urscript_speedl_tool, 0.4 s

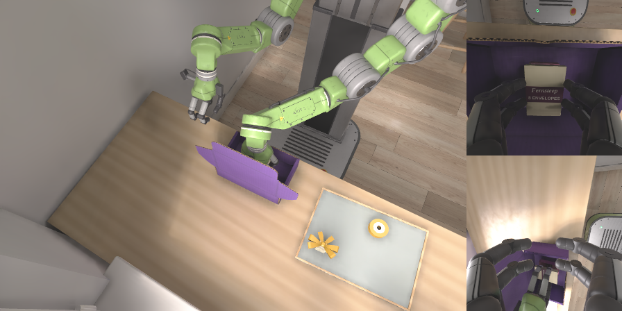R -139 886 571, -12 95 -29, 46 31 83, 33, tips 19 -25 130, 18 25 131, -18 25 131, -18 -25 131. L 17 997 443, 1 100 1, 87 0 -49, 58, tips 18 37 146, 18 -36 146, -18 -37 146, -18 37 146. Base. Camera 1055, -6 90 43, 100 6 0

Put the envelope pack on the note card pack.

speedl(in_tool([0.000, 0.000, 0.000, 0.00, 0.00, 0.00]), a=5) # right
rq_move(186) # right
set_thumb([0.000, 0.000, 0.000]) # right
set_index([0.000, 0.000, 0.000]) # right
set_middle([0.000, 0.000, 0.000]) # right
set_ring([0.000, 0.000, 0.000]) # right
speedl(in_tool([0.000, -0.002, 0.042, 0.00, 0.00, 0.00]), a=5) # left
rq_move(168) # left
set_thumb([0.000, 0.000, 0.000]) # left
set_index([0.000, 0.000, 0.000]) # left
set_middle([0.000, 0.000, 0.000]) # left
set_ring([0.000, 0.000, 0.000]) # left
set_base([0.000, 0.000, 0.000])
